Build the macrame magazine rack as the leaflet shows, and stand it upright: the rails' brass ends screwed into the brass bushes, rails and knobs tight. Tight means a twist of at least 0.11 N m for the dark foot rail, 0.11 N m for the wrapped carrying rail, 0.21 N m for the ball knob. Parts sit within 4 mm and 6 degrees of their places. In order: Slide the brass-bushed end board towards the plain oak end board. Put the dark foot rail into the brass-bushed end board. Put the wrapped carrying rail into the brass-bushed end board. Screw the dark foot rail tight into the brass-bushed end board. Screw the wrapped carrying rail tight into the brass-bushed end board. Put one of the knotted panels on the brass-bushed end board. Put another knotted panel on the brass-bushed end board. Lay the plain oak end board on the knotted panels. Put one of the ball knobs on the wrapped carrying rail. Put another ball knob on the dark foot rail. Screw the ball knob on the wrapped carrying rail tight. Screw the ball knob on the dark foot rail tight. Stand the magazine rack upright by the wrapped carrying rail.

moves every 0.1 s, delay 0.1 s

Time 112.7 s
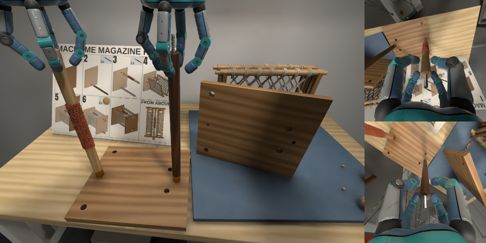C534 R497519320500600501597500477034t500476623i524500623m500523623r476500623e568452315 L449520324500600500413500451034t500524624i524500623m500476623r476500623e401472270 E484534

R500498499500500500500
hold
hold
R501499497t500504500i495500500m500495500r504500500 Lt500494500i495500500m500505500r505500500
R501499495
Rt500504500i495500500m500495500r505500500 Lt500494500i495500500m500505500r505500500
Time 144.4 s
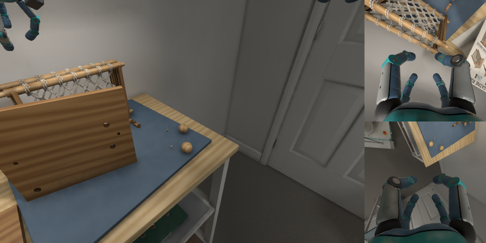C534 R541494313487594533542475587046t500470623i529500623m500530623r470500623e614419281 L413513349464587533542547422055t500534624i534500623m500466623r466500624e397463268 E484534

L497499498 B504459470
R499498499 B504457473
B503456475
R501499500 B503455487
B504454494
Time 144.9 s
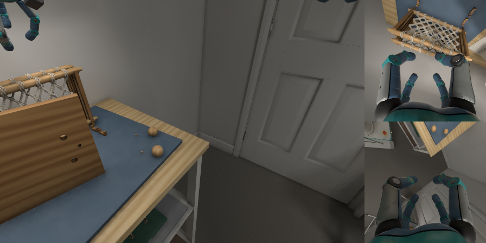C534 R541494313487594533542475587046t500470623i529500623m500530623r470500623e614419281 L413513349464587533542547422055t500534624i534500623m500466623r466500624e396462267 E484534

B500500503
B500499519
B502499527
hold
hold
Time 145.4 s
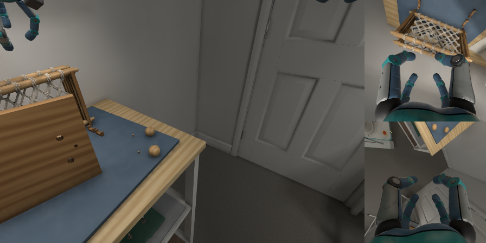C534 R541494313487594533542475587046t500470623i529500623m500530623r470500623e613419281 L413513349464587533542547422055t500534624i534500623m500466623r466500624e396462268 E484534

hold
hold
hold
hold
hold
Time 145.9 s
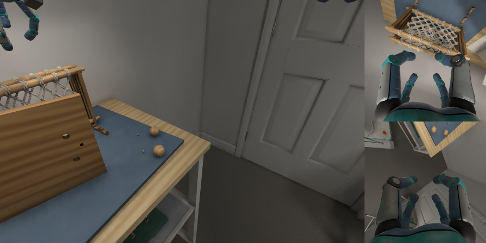C534 R541494313487594533542475587046t500470623i529500623m500530623r470500623e614418281 L413513349464587533542547422055t500534624i534500623m500466623r466500624e396462268 E484534

hold
hold
B500500500
hold
hold
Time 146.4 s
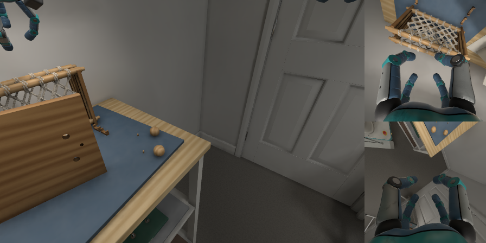C534 R541494313487594533542475587046t500470623i529500623m500530623r470500623e614418281 L413513349464587533542547422055t500534624i534500623m500466623r466500624e396462267 E484534

hold
hold
hold
B500500502
B500500505
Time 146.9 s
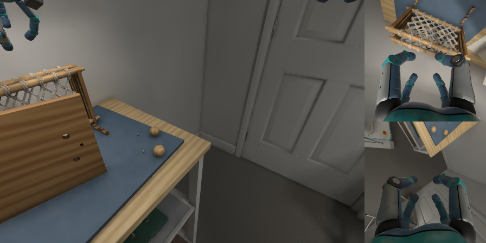C534 R541494313487594533542475587046t500470623i529500623m500530623r470500623e614418281 L413513349464587533542547422055t500534624i534500623m500466623r466500624e396462267 E484534

B500500509
B500500510
B500500500
E511500
R502499499 L502499500 E536502
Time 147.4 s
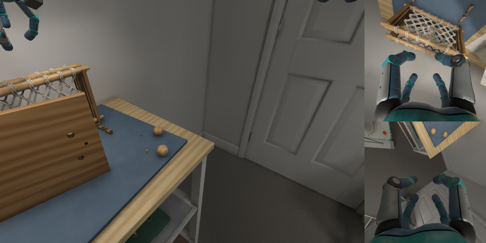C534 R541494313487594533542475587046t500470623i529500623m500530623r470500623e614418281 L413513349464587533542547422055t500534624i534500623m500466623r466500624e396462267 E484534

L503499501 E569504
R501499499 E602505
R501499499500501500500 L501498500500501500500 E626506
R500498498 E638507
R499498498 L499498498 E636507
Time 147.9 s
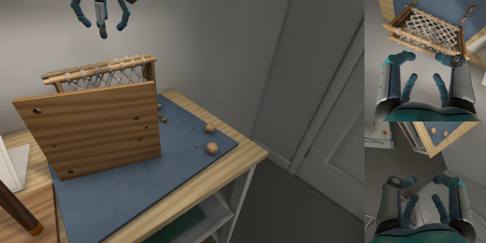C535 R570494291501594535572475565046t500470623i529500623m500530623r470500623e626418234 L465513373479587544509547412055t500534624i534500623m500466623r466500624e420462303 E506535

E620506
R499499500500499500500 L498499500500499500500 E592505
E555503
hold
hold
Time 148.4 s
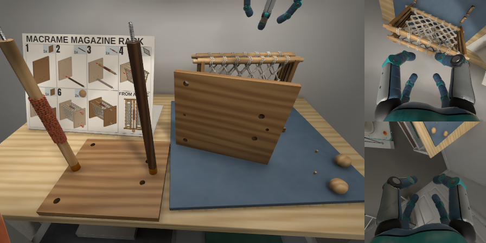C537 R594493241520594529596475514046t500470623i529500623m500530623r470500623e608417163 L552512368507587548459547422055t500534624i534500623m500466623r466500624e476461336 E540537

L498498499
R500499500
hold
hold
L499508500503504504500
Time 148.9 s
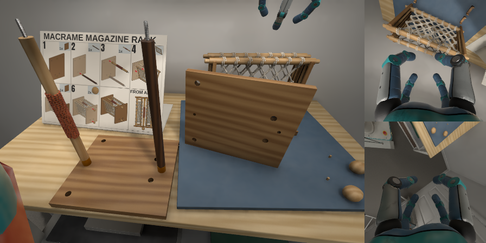C537 R594493239521594528596475510046t500470623i529500623m500530623r470500623e606417159 L557512366509587548456547423055t500534624i534500623m500466623r466500624e479461337 E542537

L499518500506509508500
L501525501507512512500
L502527502507513514500
L502526503506511512500
L501522504505508509500
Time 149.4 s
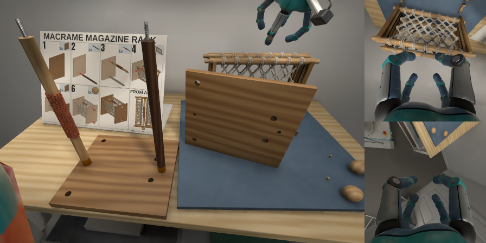C537 R594493239521594528596475510046t500470623i529500623m500530623r470500623e606417159 L557522367503583555437545436055t500534624i534500623m500466623r466500624e483465334 E542537

L500517505
R499498500 L499512506501501501500
L499506504
hold
hold
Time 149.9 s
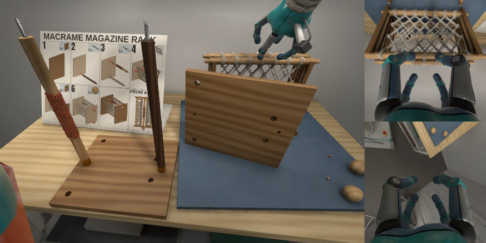C537 R594493239521594528596475510046t500470623i529500623m500530623r470500623e606417160 L557531370500581559429542443055t500534624i534500623m500466623r466500624e486470332 E542537

hold
R499499499 L501505503500501501500
L502513507
L502517509500501500500
L501515511
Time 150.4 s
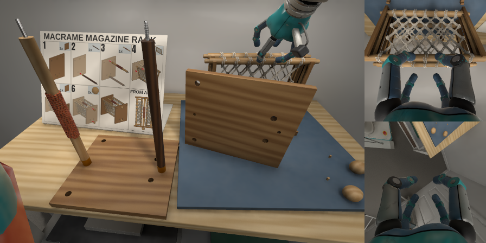C537 R594493239521594528596475510046t500470623i529500623m500530623r470500623e606417160 L558534371500581559428541444055t500534624i534500623m500466623r466500624e488472331 E542537

L500513510
L499510507
L499504503
hold
L499499500
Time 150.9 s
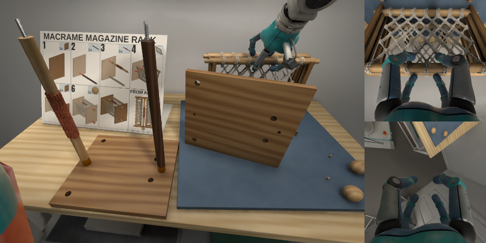C537 R594493239521594528596475510046t500470623i529500623m500530623r470500623e606417160 L558541376501581559428541444055t500534624i534500623m500466623r466500624e489477329 E542537

hold
Lt500495500i495500500m500504500r505500500
L500498499t500494500i494500500m500505500r506500500
Lt500494500m500505500r506500500
Lt500494500i494500500m500505500r506500500
